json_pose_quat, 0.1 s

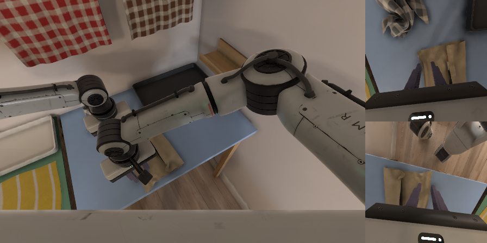R 296 137 26, 0 0 -100, -57 82 0, 33. L 429 225 25, 1 1 -100, 55 -84 0, 33. Base. Head 0 56. Camera 141 0 570, 56 0 -83, 0 -100 0
{"right": {"position": [0.296, 0.137, 0.026], "rotation": [0.000, 0.300, -0.954, -0.001], "gripper": 0.033}, "left": {"position": [0.429, 0.225, 0.025], "rotation": [0.003, -0.959, -0.285, -0.008], "gripper": 0.033}, "base": [0.000, 0.000, 0.000], "head": [0.000, 0.976]}

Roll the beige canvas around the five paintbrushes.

{"right": {"position": [0.297, 0.136, 0.020]}, "left": {"position": [0.430, 0.225, 0.019], "rotation": [0.002, -0.959, -0.285, -0.009]}}
